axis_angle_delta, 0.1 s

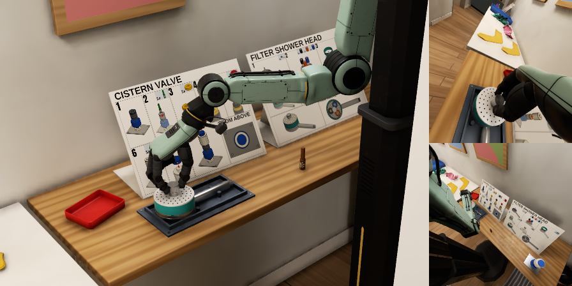R 185 492 90, -1 0 -100, 18 98 0, 21, tips 18 35 148, 30 76 150, 8 74 148, -13 52 67. Base. Camera -1078 979 908, 80 -38 -46, -45 -89 -4

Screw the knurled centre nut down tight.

position: -0.1 0.2 0.0; rotation: 0.01 -0.06 -1.00 12.0; gripper: 0.6; thumb: 0.4 1.1 -0.2; index: -0.1 -0.3 -0.1; middle: 0.0 -0.1 0.0; ring: 0.0 0.0 0.0
base: 0.0 0.0 0.0
